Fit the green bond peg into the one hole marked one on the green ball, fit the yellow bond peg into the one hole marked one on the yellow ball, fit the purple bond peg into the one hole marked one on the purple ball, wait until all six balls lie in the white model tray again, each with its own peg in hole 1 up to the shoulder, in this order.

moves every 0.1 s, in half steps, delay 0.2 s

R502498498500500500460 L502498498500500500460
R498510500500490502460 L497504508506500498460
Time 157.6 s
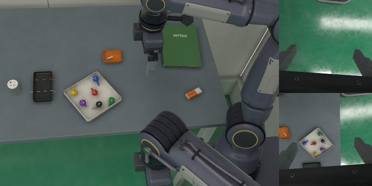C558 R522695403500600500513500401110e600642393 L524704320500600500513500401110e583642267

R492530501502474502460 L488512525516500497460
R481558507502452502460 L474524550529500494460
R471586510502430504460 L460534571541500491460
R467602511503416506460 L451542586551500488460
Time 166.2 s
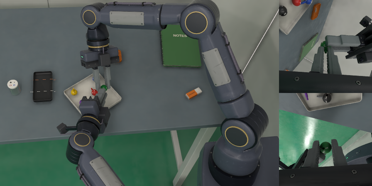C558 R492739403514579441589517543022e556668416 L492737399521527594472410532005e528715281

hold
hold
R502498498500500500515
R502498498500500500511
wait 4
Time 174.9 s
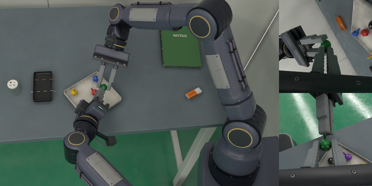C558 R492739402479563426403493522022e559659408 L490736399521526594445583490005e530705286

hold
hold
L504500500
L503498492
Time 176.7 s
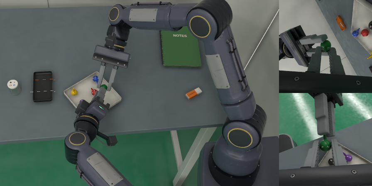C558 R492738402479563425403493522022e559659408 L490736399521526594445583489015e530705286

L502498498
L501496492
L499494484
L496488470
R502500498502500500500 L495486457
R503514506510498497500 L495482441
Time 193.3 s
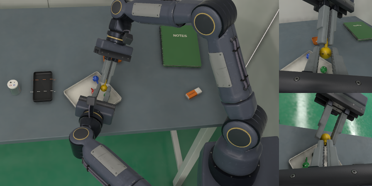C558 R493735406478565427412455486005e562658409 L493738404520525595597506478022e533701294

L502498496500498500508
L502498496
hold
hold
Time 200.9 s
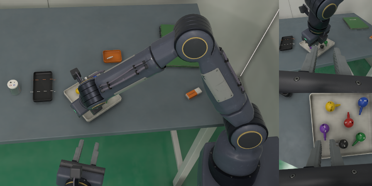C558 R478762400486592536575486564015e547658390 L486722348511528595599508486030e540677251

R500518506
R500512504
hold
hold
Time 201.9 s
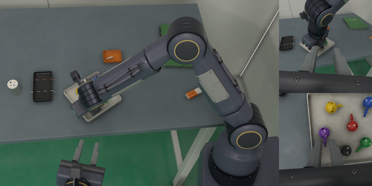C558 R477768402486592536575486564010e544662391 L486722348511528595599508486030e540677251

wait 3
R504482498 L504500500500500502500
R504466498500502502500 L504500502500502504500
R504452498496514506500 L503500506501502508500
R506452500489530509500 L503500510501504510500
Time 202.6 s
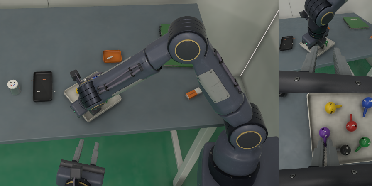C558 R477766402486592536576486564005e544661391 L486722348511528595599508486030e540677251

R510460503481558516500 L505502512503504512500
R514476503474580524500 L505502512503504514500
R516482503472594524500 L503502512501502514500
R516484501470596522500 L503502512501502512500
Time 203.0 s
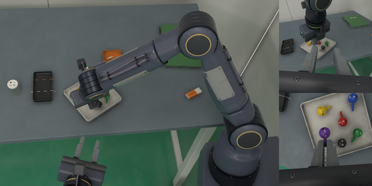C558 R479758402488594531592499540005e549657392 L486722350512527595597516483030e540678252

R514484501470596520500 L505502512501504512500
R514484501473594516500 L505502512503504512500
R516482501473596512500 L503502512503504514500
R516482501473598508500 L503504510501504512500
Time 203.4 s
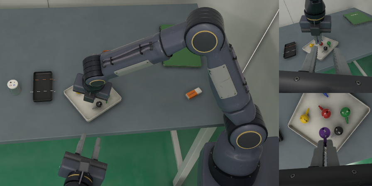C558 R481755403489598518595515472005e553655393 L486723353512528595595525481030e539679253

R516482501473598506500 L503502510501504512500
R516482501474600504500 L505500512501502512500
R516482501474600500500 L505502512501502512500
R516482501474602496500 L505502512501504512500
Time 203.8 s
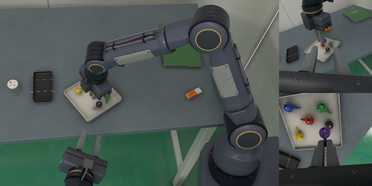C558 R484752404492600506554509416005e556653394 L487724356512528595592533479030e538680254

R516484501477598492500 L503502512503504512500
R516484501479594490500 L503502512503504514500
R516482501479594486500 L503502510501504512500
R514480501477598484500 L505502510501504512500
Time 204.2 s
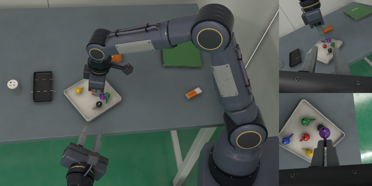C558 R487749404495600492485492401005e558653394 L487725359512527595588541477030e537681255

R516480501478602480500 L505502510501504512500
R516482501480600476500 L505502512501502512500
R516482501480596474500 L503502512503502512500
R516482501480594472500 L505502514503504512500
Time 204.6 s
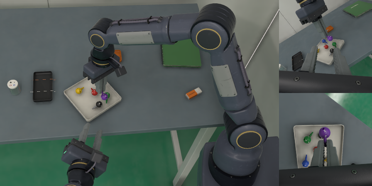C558 R490745405497598480425485436005e558652394 L487726361512528595584549475030e536683257

R516482501483594468500 L505504516501504512500
R516482501483594464500 L506504523501502510500
R516480501483594460500 L507510537
R516480503483594457500 L508514553500500502500
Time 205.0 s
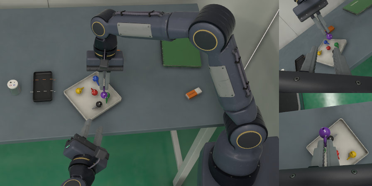C558 R493742405500595468400500499005e557653393 L488727365512528595578556474030e536684258

R516482501484590455500 L511518565
R514482501485584457500 L511520567
R512484499489566465500 L511518565
R510488499492548473500 L511516565
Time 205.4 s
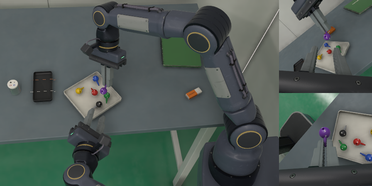C558 R495738406503589455424531557005e555654393 L489730376512528595578557474030e534687265

R506494498495526484500 L511516563
L509516561
L508512549
L507508533
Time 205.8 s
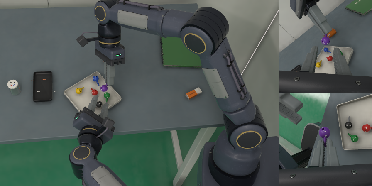C558 R496736406504587450450545574005e553655393 L491734390512528595578557474030e532691276

L505504516
hold
hold
hold
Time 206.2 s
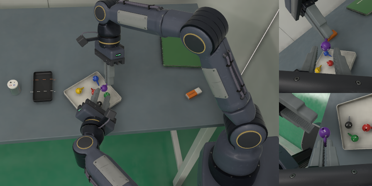C558 R496736406504587450450545574005e553655393 L492736396512528595578557474030e532694282

L503500506502502502500
L505504516502502504500
L508508529
L507508533
L506506527500500502500
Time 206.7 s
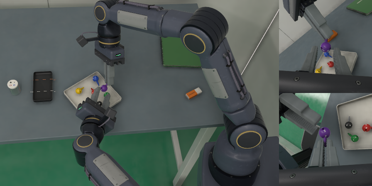C558 R496736406504587450450545574005e553655393 L492737399512527595576559473030e532696284

L505502516
hold
L502500500
hold
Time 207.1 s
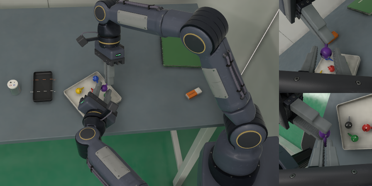C558 R496736406504587450450545574005e553655393 L493738404512528595576559473030e533698289

L502498498500500500470
hold
hold
hold
hold
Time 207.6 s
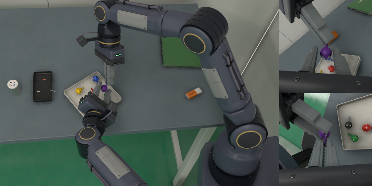C558 R496736406504587450450545574005e553655393 L492738404512528595576559473024e533698289

hold
hold
R504498498
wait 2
R506496502
R511492507
R517488513
R522484520
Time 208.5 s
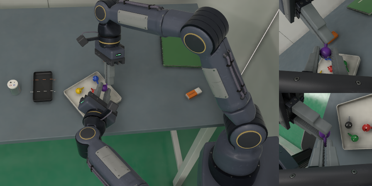C558 R497736406504586450450545574005e553655393 L493738404512528595576559473022e533698290

R524482522
R519484518 L502498496502502506500
R513490509 L504498498505512537500
L502500498508520571500
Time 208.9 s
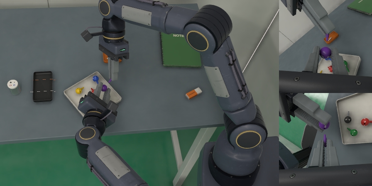C558 R500734410504587450450545574005e555654394 L492738404512528595576559473022e533698289

R502498498 L502498498512528595500
L502498498513532607500
L502498498513532609500
L504498498513530607500
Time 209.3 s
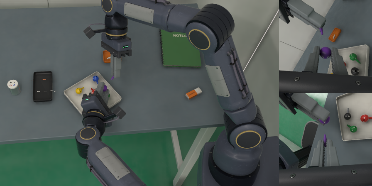C558 R501733411504587450450545574005e556654394 L492738404512528595541586470022e532700288

L504498498515530608500
L502498498515532610500
L502498498513532611500
L502498496513532613500
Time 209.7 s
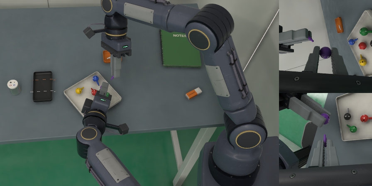C558 R501733411504587450450545574005e556654394 L493738404512527595463590479022e530704286

L504498498515532612500
L502498498513532607500
L502498498513532609500
L502496498515532612500
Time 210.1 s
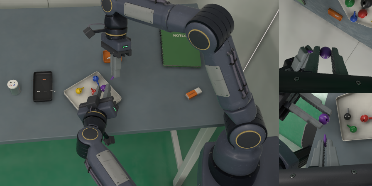C558 R501733411504587450450545574005e556654394 L493738404512527595407537501022e529708284

R500500496 L502498498513530605500
R497502492 L502498498513524591500
R493504487 L502498498507516557500
R491506487 L504500498502506522500
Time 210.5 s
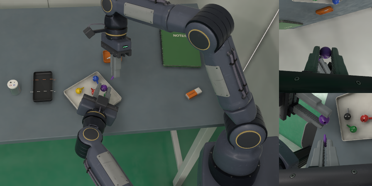C558 R501733411504587450450545574005e556654394 L492738404512528595410463522022e528713283

R493506489 L502498498
R495504490 L502498498500500500500
hold
L504498498
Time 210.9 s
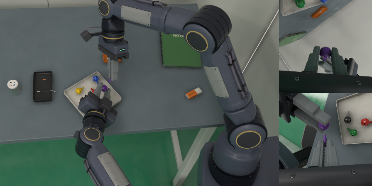C558 R499734409504587450450545574005e555654394 L492738404512528595424441527022e528714282

hold
hold
R498500496500496498500
R497500494500492496500
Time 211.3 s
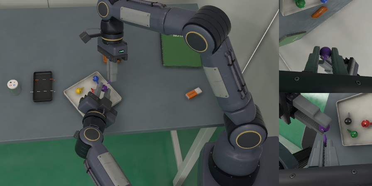C558 R499735408504587450450545574005e555654394 L492738404512528595424441527022e528714282

R495502494500494496500
R497502494
R497502492
R497504490
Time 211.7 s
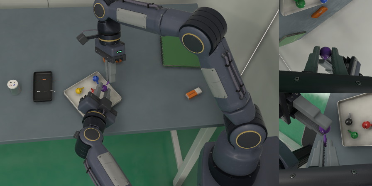C558 R497735408508586450448546572005e552656393 L492738404512528595424441527022e528714282

R493506485
R491508483
R491508483
R491508483
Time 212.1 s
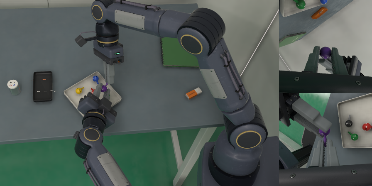C558 R496736407508587450449546572005e551656393 L492739403512528595424441527022e528714282

R493506485
R497502488
R504498496
R510494503
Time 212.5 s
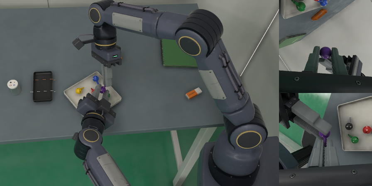C558 R495737405508587451449546572005e550657392 L491739403511529595424441527022e528714281

R510494505
R508494505
hold
R504496500
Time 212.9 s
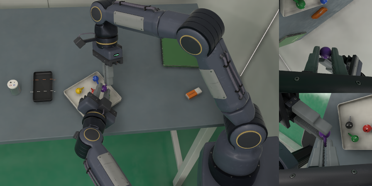C558 R496736406508586450448546572005e551656393 L492738404512528595424441527022e528714282

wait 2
L500498496500500500514
L500498496500500500508
hold
L502498498
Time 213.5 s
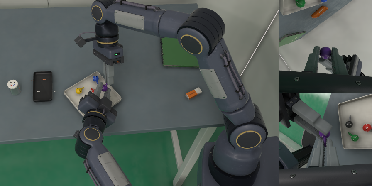C558 R496736406507586450448546572005e552656393 L493738404512527595424441527022e528714282

hold
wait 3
L503496492
L501494482
L497488464
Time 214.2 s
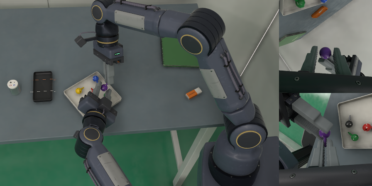C558 R496736407508586450448546572005e552656393 L492738404512528595424441527030e528714282

L494484445
R496506498502498504500 L494476427
R486520501503498514500 L491472411
R472542504506494529500 L490468399
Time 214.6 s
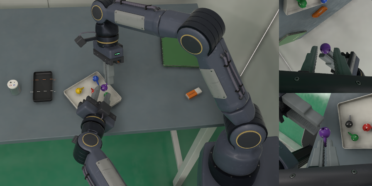C558 R496736407508586450448546572005e552656393 L492736398512528595424441527030e527713276

R453564506508492545500 L490468397
R441582509512490555500 L492468397
R435588511515488559500 L491468395500500502500
R443584511516490553500 L492470403
